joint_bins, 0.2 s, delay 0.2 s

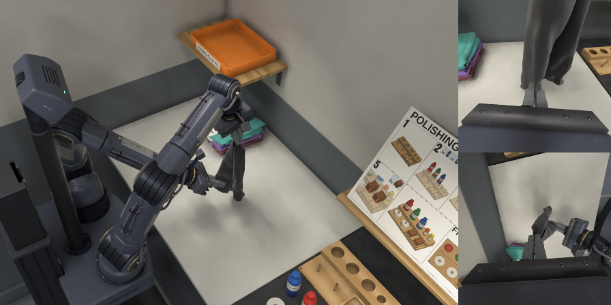R joints -18 17 11 61 -28 98 110, 480 -176 358, 24 0 -97, -97 -1 -24, 2. L joints 89 -48 133 108 -59 16 95, 446 -139 143, 79 -20 -58, -24 -97 0, 2. Torso joints 400. Base. Camera -160 -1043 1404, 40 57 -72, 83 -55 3

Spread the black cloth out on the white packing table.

131 127 128 129 133 127 127 12 135 138 133 132 124 127 112 12 128 128 128 128
